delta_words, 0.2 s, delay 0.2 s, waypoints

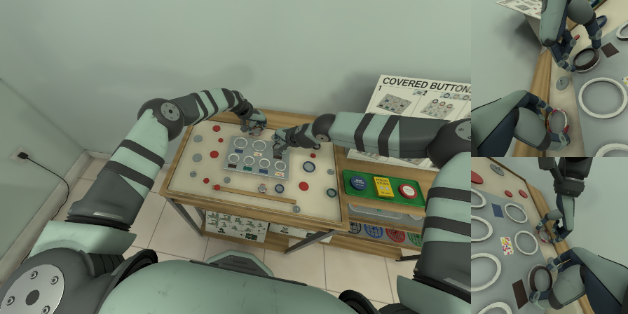R 166 583 423, 1 100 0, -25 0 97, 30, tips 13 9 105, 12 65 105, 5 38 53, -9 36 47. L 88 599 519, 1 100 -1, -91 0 -41, 29, tips 13 -10 105, 13 -66 106, 5 -37 62, -8 -34 55. Base. Head 10 57. Camera 623, 0 84 54, 100 0 0

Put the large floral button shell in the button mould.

R up 10 tipaway 0 open 9t500495500i500509500m500499504r500499504 L up 8 near 2 tipaway 0 close 17t500497500i500506499m500501500r500500500 B500500500
